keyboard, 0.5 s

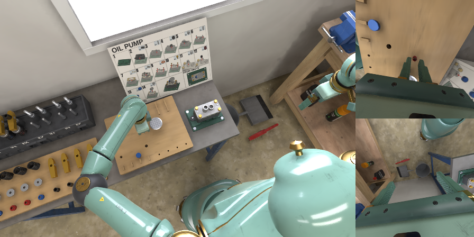R 502 718 336, 0 100 0, -93 0 -38, 110. L -155 897 297, 0 100 0, -36 0 93, 20. Base. Camera 953, 0 94 35, 100 0 0

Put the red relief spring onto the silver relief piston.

L> f11
